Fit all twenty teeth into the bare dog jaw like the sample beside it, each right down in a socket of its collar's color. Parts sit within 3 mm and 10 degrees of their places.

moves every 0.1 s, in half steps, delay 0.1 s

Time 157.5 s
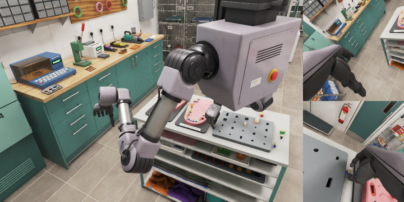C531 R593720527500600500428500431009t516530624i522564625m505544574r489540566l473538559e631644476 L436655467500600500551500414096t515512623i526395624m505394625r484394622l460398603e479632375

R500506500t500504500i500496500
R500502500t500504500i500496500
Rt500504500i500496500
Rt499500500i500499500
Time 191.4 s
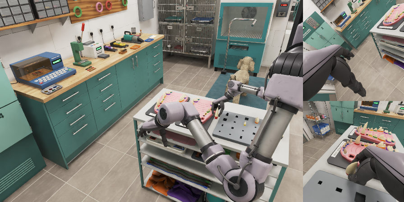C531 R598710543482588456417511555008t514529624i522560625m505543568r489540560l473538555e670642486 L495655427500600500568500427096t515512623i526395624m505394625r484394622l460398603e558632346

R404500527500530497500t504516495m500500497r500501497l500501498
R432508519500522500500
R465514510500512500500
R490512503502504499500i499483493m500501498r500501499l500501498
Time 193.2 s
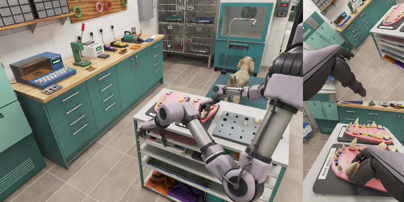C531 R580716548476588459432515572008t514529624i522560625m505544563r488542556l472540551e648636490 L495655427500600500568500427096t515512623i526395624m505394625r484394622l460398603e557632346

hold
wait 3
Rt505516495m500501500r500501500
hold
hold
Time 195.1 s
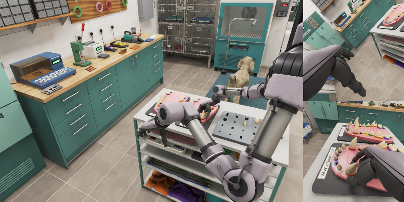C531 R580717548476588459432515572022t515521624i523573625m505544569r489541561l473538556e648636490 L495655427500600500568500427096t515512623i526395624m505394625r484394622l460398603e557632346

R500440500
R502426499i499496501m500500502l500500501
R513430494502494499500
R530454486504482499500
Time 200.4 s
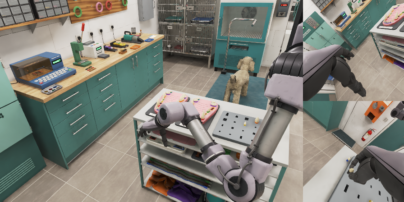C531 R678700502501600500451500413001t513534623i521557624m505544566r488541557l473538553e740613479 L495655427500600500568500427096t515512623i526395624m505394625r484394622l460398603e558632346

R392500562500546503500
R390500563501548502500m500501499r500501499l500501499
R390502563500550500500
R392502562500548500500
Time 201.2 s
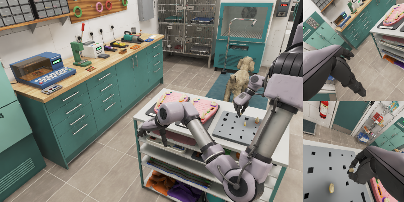C531 R631700529499600498406498467002t514534623i521557624m505545563r488542556l472540551e702640478 L495655427500600500568500427096t515512623i526395624m505394625r484394622l460398603e558632346

R392500562503548500500
R390500563503548500500
R394500561502548499500
R398502560502548499500
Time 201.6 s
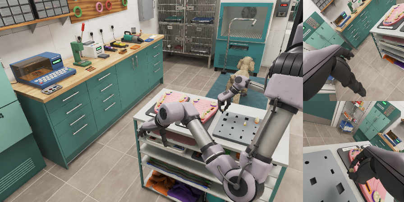C531 R607700542497600498400497503002t514534623i521557624m505545563r488542556l472540551e677644479 L495655427500600500568500427096t515512623i526395624m505394625r484394622l460398603e558632346

R405506556503542500500
R418514546503536500500
R452534529503524500500
R480554514503512500500t505515495r500501500
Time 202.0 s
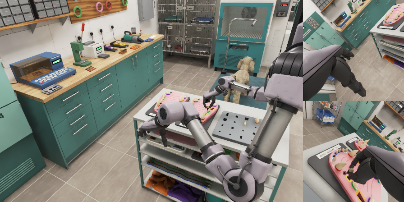C531 R586701554496600498406497534002t514534623i521557624m505545563r488542556l472540551e655641483 L495655427500600500568500427096t515512623i526395624m505394625r484394622l460398603e558632346

R500554503
R503538500
R503520500
R503508500502500499500
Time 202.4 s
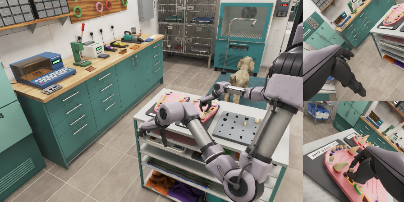C531 R583711556496600499408497539002t515533624i521557624m505545563r488543556l472540551e650639485 L495655427500600500568500427096t515512623i526395624m505394625r484394622l460398603e557632346

hold
hold
R500500500
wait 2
R500504500
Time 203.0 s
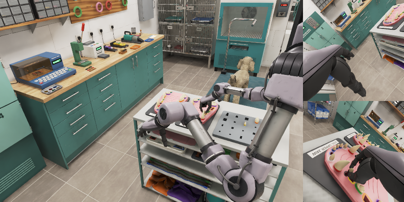C531 R583712556496600500408497539002t515533624i521557624m505545563r488543556l472540551e650638485 L495655427500600500568500427096t515512623i526395624m505394625r484394622l460398603e557632346

R499508498
R499512498
R502516499
R503516500
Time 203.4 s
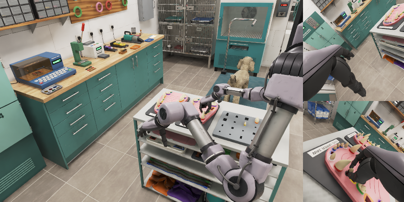C531 R583714556496600500408497539002t515533624i521557624m505545563r488543556l472540551e649638485 L495655427500600500568500427096t515512623i526395624m505394625r484394622l460398603e557632346

R501514502
R500512500
R500510500
hold
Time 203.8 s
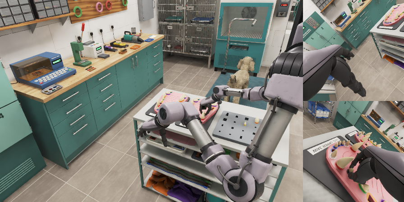C531 R584717556497600499408497539002t515533624i521557624m505545563r488543556l472540551e649637486 L495655427500600500568500427096t515512623i526395624m505394625r484394622l460398603e557632346

hold
hold
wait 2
R500502500t502508498i499493497
Rt500499500i500499500
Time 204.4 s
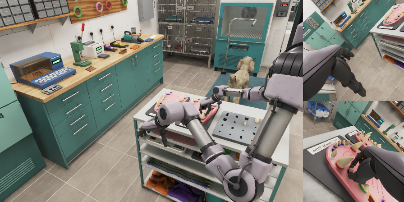C531 R584717556497600500408497539002t515533624i521557624m505545563r488543556l472540551e648637487 L495655427500600500568500427096t515512623i526395624m505394625r484394622l460398603e557632346

Ri500501500
hold
Rt501500500i500501500
Rt500499500
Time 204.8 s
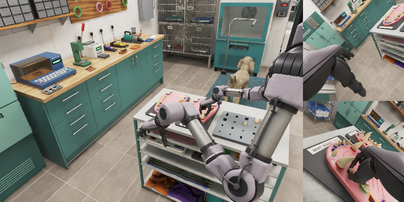C531 R584717556496600500408497539005t514532624i521559625m505545563r488543556l472540551e648637487 L495655427500600500568500427096t515512623i526395624m505394625r484394622l460398603e557632346

Rt500495500i500505500m500500501
Rt500491500i501510500m500499505r500498504l500499504
R500498500t500489500i501513500m500498507r500497506l501498505
R500494500t500490501i501512501m500499507r500497507l501498506
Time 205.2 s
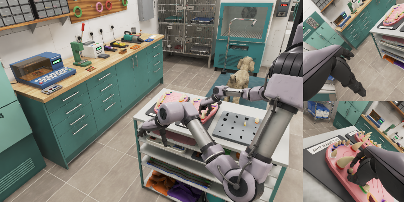C531 R583717556496600500408497539015t515525624i522566625m505544566r488542558l473539553e648637487 L495655427500600500568500427096t515512623i526395624m505394625r484394622l460398603e557632346

R500484500m500500506r500499506l500499504
R504470499t500497500l500500503
R525456494500502500500
R552452487500506500500r500500501
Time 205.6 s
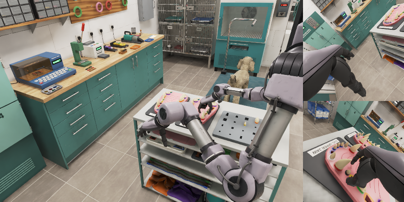C531 R584712556496600500408497539027t515517624i523576626m505543573r489540565l473538559e650638485 L495655427500600500568500427096t515512623i526395624m505394625r484394622l460398603e557632346

R585468479499510498500
R607488475499512498500
R622498472499514498500
R624502471500514497500
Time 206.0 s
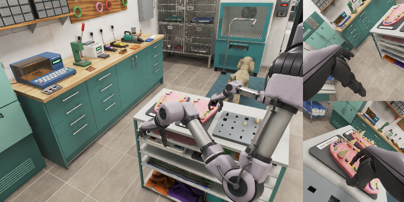C531 R604706551497600500411498546027t515517624i523576626m505543574r489540566l473538559e667645476 L495655427500600500568500427096t515512623i526395624m505394625r484394622l460398603e557632346

R624502471500514497500
R624502471498514497500
R622502472498514497500
R624500474499514498500
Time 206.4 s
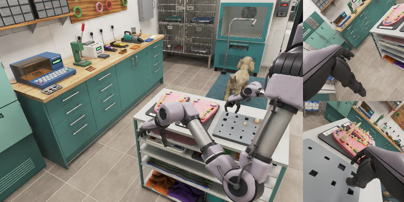C531 R631706545500600500417500555027t515517624i523576626m505543574r489540566l473538559e693644468 L495655427500600500568500427096t515512623i526395624m505394625r484394622l460398603e557632346

R624500471499514498500
R621502473499514498500
R615502472499514498500
R599502477499512498500
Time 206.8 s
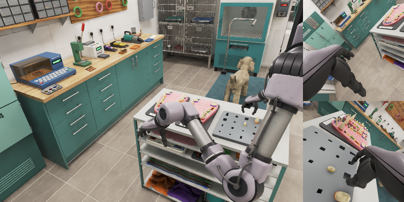C531 R657706539501600499423501564027t515517624i523576626m505543574r489540566l473538559e721634464 L495655427500600500568500427096t515512623i526395624m505394625r484394622l460398603e557632346

R566508485499508498500
R534514493
R512510496
R504504499
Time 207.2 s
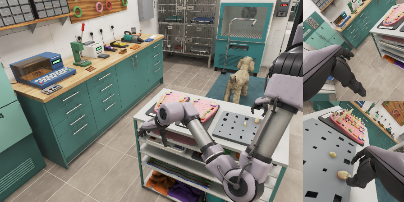C531 R670708536501600499426502568027t515517624i523576626m505543574r489540566l473538559e733624464 L495655427500600500568500427096t515512623i526395624m505394625r484394622l460398603e557632346

hold
hold
hold
hold
R500518500500502500500t501503500i500496500
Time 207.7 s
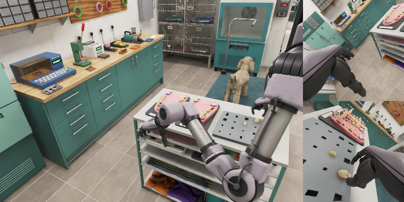C531 R670708536501600499426502568027t515517624i523576626m505543574r489540566l473538559e733624464 L495655427500600500568500427096t515512623i526395624m505394625r484394622l460398603e557632346

R500534500503504500500t500505500i499494500
R499546498
R500548500t500504500i499494500
R501536502t500503500i499494500
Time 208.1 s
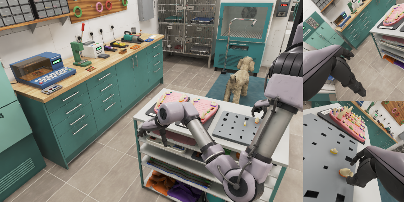C531 R670715536501600500428501569020t515521624i523570626m505543574r489540566l473538559e728628461 L495655427500600500568500427096t515512623i526395624m505394625r484394622l460398603e557632346

R500522500t500503500i499494500
R500512500t500504500i499494499
Rt500504500i499494499
Rt500504500i499495500
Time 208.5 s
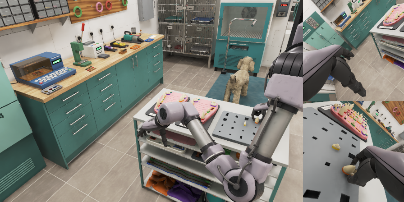C531 R670720536501600500427501569013t515525624i522563626m505543574r489540566l473538559e725631461 L495655427500600500568500427096t515512623i526395624m505394625r484394622l460398603e558632346

R502500499t500502499i500498499
Rt501509498i499492497m500500498r500501498l500500499
R502498499t502515496i499486494m500500497r500500497l500500497
R500484500t502517495i499485494m500500497r500500497
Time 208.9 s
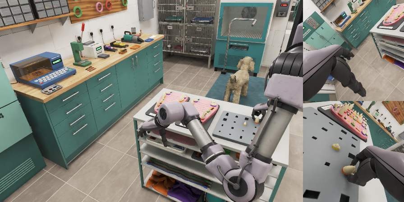C531 R670720536501600500427501569011t515526624i522561625m505543573r489540565l473538559e725631461 L495655427500600500568500427096t515512623i526395624m505394625r484394622l460398603e557632346

R498470501i498484494m500500497r500500497l500500498
R498454501t503516496m500500497r500500497l500500498
R493446505m500500497r500500497l500500498
R469462519498504501500m500500497r500501497l500500498
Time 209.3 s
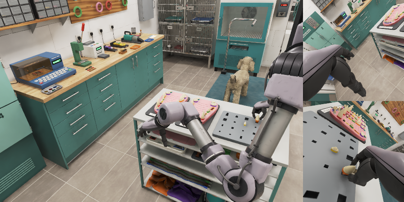C531 R670714536501600500428501569009t513528624i522560625m505543569r489540561l473538556e728628461 L495655427500600500568500427096t515512623i526395624m505394625r484394622l460398603e557632346

R442484536498508501500
R414496551501512502500m500500497r500501497l500501498
R401498561501514502500
R393500566500514500500
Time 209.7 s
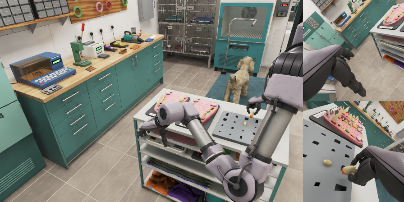C531 R659709543500600500431501573009t514528624i522560625m505543566r488541558l473538553e720634464 L495655427500600500568500427096t515512623i526395624m505394625r484394622l460398603e558632346

R394500568502514499500t504516496m500501498r500501499l500501499
R393498566503514500500
R392498565501514502500
R394498565501514502500
